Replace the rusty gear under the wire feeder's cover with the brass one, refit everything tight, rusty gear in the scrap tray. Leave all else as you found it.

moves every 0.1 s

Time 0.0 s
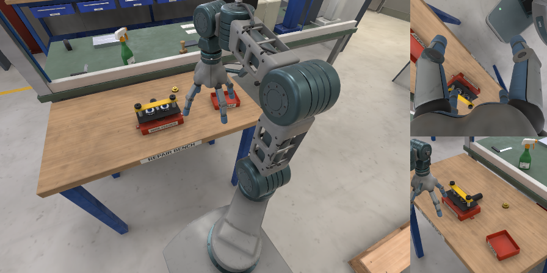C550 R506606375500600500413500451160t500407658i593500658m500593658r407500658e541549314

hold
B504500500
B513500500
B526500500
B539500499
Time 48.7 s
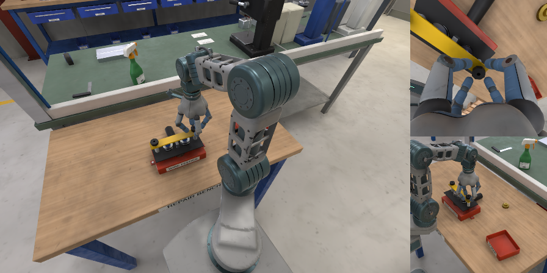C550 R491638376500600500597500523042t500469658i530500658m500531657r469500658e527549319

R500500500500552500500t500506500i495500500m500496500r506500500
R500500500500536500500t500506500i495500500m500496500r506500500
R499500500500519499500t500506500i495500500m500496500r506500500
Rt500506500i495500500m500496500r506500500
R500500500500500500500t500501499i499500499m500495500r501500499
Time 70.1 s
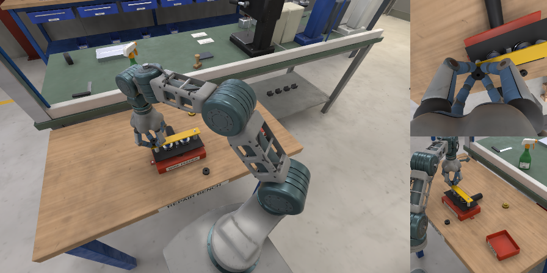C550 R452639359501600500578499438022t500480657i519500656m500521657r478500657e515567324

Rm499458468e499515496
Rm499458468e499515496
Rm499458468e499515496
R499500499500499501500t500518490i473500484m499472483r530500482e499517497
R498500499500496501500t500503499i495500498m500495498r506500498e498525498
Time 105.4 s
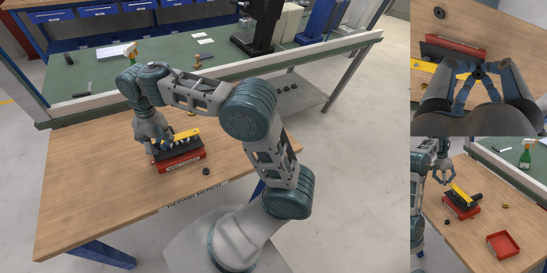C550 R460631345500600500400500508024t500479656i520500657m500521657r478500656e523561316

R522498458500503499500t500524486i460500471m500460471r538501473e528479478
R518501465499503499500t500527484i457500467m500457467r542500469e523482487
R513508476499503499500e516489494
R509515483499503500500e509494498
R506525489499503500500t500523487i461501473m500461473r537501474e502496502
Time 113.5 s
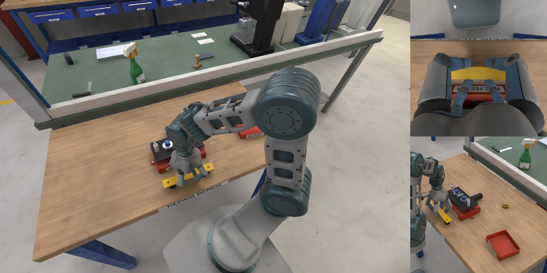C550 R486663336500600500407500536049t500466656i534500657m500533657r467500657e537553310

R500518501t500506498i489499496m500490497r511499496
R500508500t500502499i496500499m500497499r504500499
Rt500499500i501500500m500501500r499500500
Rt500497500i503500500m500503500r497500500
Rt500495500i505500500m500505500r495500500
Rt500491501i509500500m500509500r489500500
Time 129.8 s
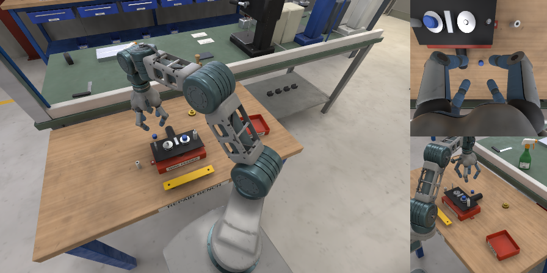C550 R448635382500600501407500536065t500458657i542500657m500542658r458500657e504565339

R530499462
R529500463
R524503469
R517510477
R512517484
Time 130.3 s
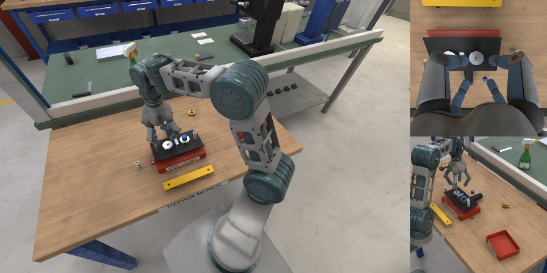C550 R460637366500600501407499536065t500458657i542500657m500542658r458500657e519557327

R507525491
R504529495
R502526498
R500518500
R500509500
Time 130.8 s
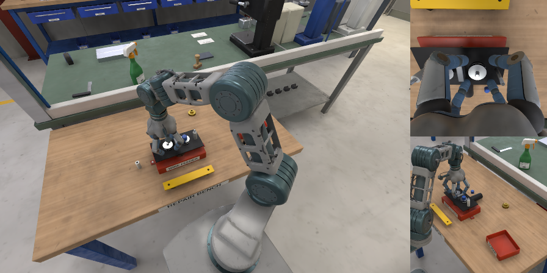C550 R462650364500600500407500536065t500458657i542500657m500542658r458500657e519559327

hold
hold
Rt500504500i495500500m500495500r504500500
hold
Rm500495500r504500500
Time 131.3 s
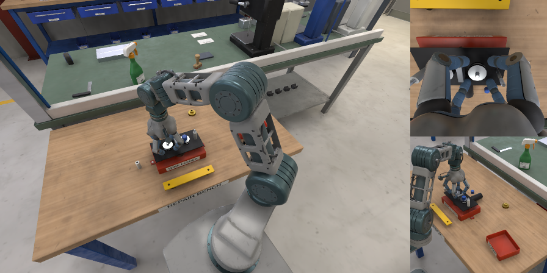C550 R462650364500600500407500536058t500461657i538500657m500538658r461500657e519559327

Rt500504500i495500500m500495500r504500500
Ri495500500m500495500r505500500
Rt500504500m500495500
Rt500504500i495500500m500495500r505500500
Rt500504500i495500500m500495500r505500500
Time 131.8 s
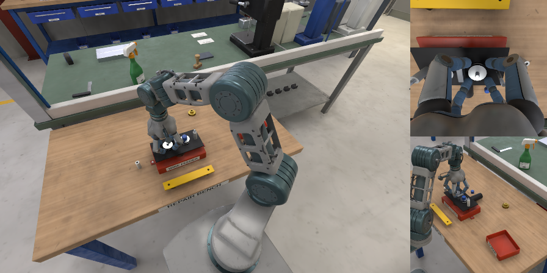C550 R462650364500600500407500536048t500466657i533500657m500532657r465500657e519559327

Rt500504500m500495500r505500500
Rt500504500i495500500m500495500r505500500
Rt500504500i495500500m500495500r505500500
Rt500504500m500495500r505500500
Rt500499500i495500500m500499500r501500500
Rt500502499i496500498m500495498r506500498
Rt500508497i488500495m500486494r514500494
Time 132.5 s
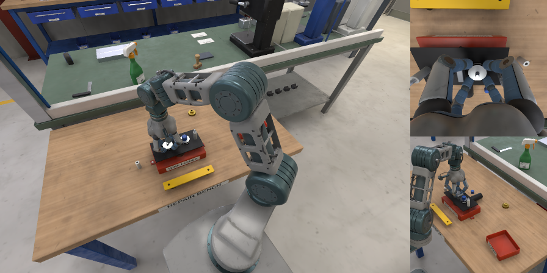C550 R462650364500600500407500536038t500470658i526500658m500526658r470500658e519559327

Rt500514494i481500490m500479490r522500490
Rt500510496i485500493m500484493r517500493
hold
hold
R500489500
R500477500
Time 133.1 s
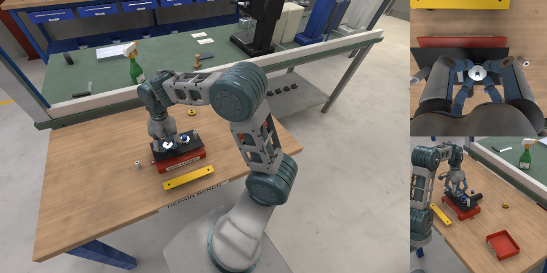C550 R462649363500600500407500536034t500472657i525500657m500525657r472500657e519558327

R499467499
R498464498t500510496i484500493m500483492r518500492
R494469494t500512496i482500492m500481491r520500491
R489476489t500513495i480500490m500479489r522500490
R483486482t500514494i479500489m500478488r523500489
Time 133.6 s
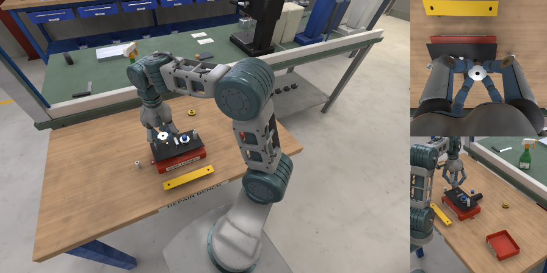C550 R460633361500600500407500536034t500472657i525500657m500525657r472500657e521555325

R477494475m500478489e489504495
R470498467i479500490
R467499462
R468500465
R474502472
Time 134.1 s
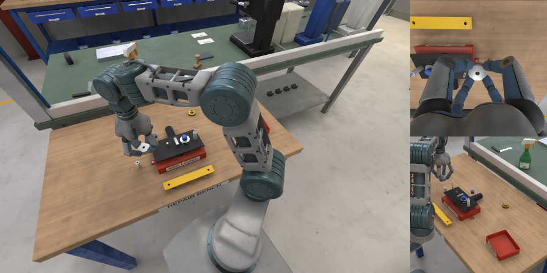C550 R445631344500600501407500536034t500472657i525500657m500525657r472500657e513557322

R482509480
R488518486
R492529490
R494537493
R495545495
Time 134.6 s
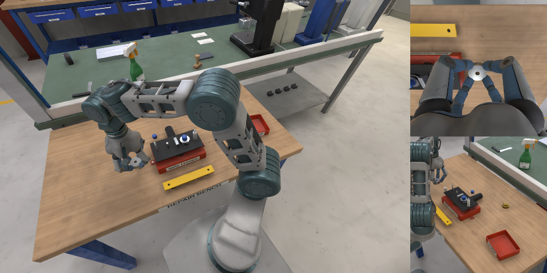C550 R438641337500600500407500536034t500472657i525500657m500525657r472500657e506559321

R497550497
R499548499
R500541500e488515502
R500529500
R500518500t500510496i484500493m500483492r518500492
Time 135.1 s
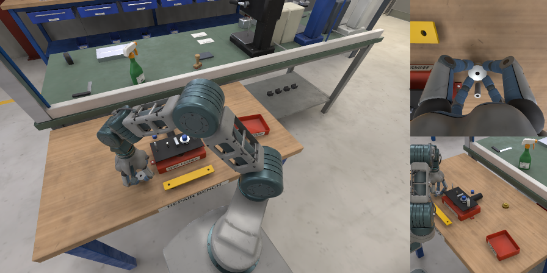C550 R437666336500600500407500536034t500472657i525500657m500525657r472500657e499566322

R501508500t500503499i495500498m500494498r506500498
R501502500t500499500i501500500m500501500r499500500
Rt500497500i503500500m500503500r497500500
Rt500495500i505500500m500505500r495500500
Rt500491500i512500500m500512500r491500500
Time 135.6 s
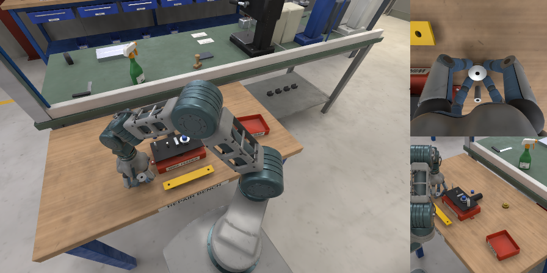C550 R437668336500600500407500536039t500469657i527500657m500527657r469500658e498566322

Ri510500500r493500500
Rt500497500m500507500r496500500
hold
hold
R500488500t500500501
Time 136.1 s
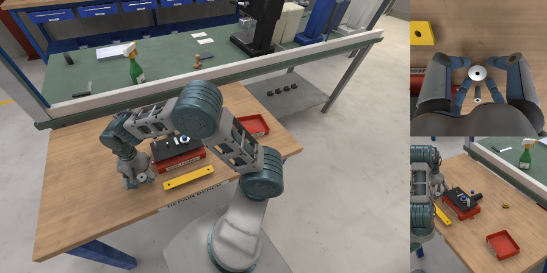C550 R437667336500600500407500536056t500463657i538500657m500537658r462500658e498566322

R500475500
R501464501
R502458502
R504457503
R507461505t500507500i495500501m500494500r506500500
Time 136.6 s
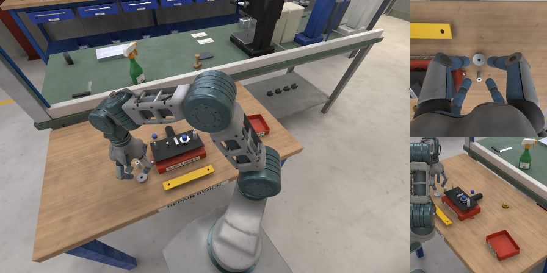C550 R438647337500600500407499536056t500462658i538500657m500537658r463500658e505560321

R509468507t500513500i489500501m500488500r512500500
R511474508i489500500m500488500r512500500
R513479510t500506500i494500500m500495500r506500500
R515484512t500502499i498500499m500499499r502500499
R519491514t500505498i493500498m500494498r506500498
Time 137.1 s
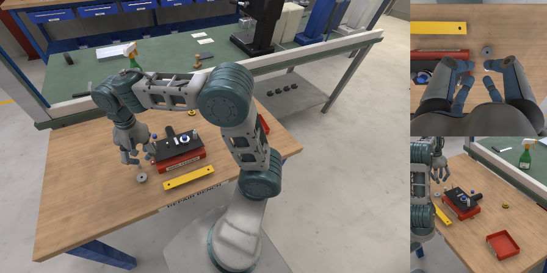C550 R445635342500600500407500536033t500475657i528500657m500527657r474500657e512556321

R523496517t500501500i497500500m500497500r502500500
R531499524t500503499i495500498m500495498r505500498
R539500529t500506497i491500496m500491496r509500496
R543501532t500499501i500500501m500501501r499500501
R544501533
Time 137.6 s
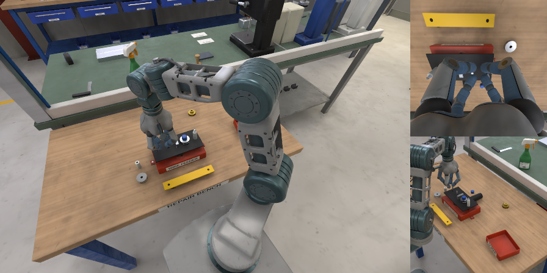C550 R464635356500600500407500535022t500479656i520500656m500520655r480500655e524554322

R543502533t500495502e521502500
R543503532
R542504530
R539506529i501500500
R531508524
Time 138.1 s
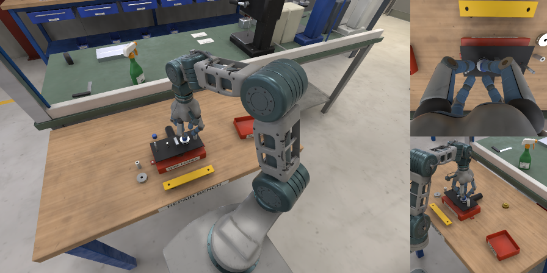C550 R484637371500600500407500535030t500475657i524500658m500524657r476500658e535554322

R523511518
R512518510
R504523503
R501522500
R500517500
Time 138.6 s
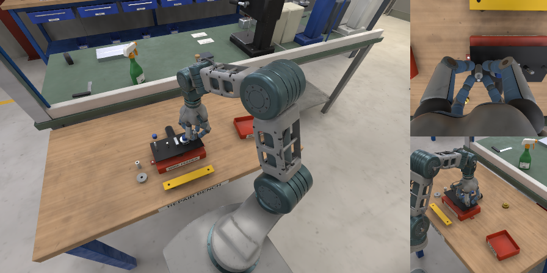C550 R491647376500600500407500536030t500475657i524500658m500524658r476500658e535556325

R500509500
hold
hold
Rt500505500i495500500m500495500r505500500
hold
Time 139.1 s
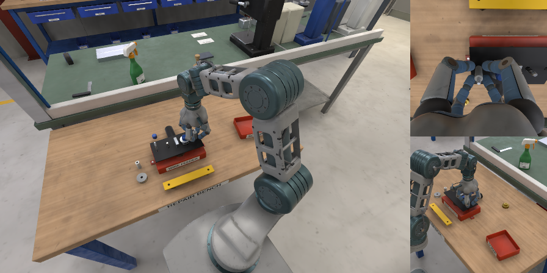C550 R491649376500600500407500536026t500477657i523500658m500522658r478500658e534556326

Rt500505500i495500500m500495500r505500500
Rt500505500i495500500m500495500r506500500
Rt500505500i495500500m500495500r505500500
Rt500505500i495500500m500495500r506500500
Rt500503500i497500500m500497500r503500500
Rt500503498i494500497m500494497r506500497
